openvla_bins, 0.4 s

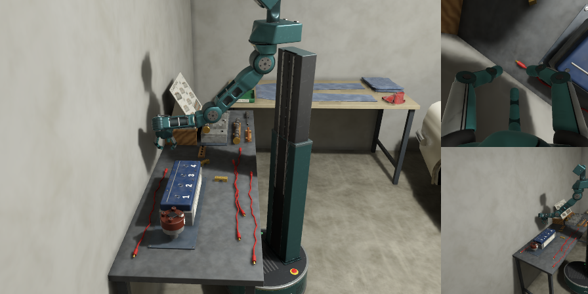R -290 -12 2015, 3 66 75, -5 75 -66, 49, tips 0 -33 152, 28 16 153, -28 16 153. Base. Camera 1069, -1 -90 -44

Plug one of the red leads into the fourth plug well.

128 128 128 128 128 128 86 128 128 128 128 128 128 128 128 128 155 128 126
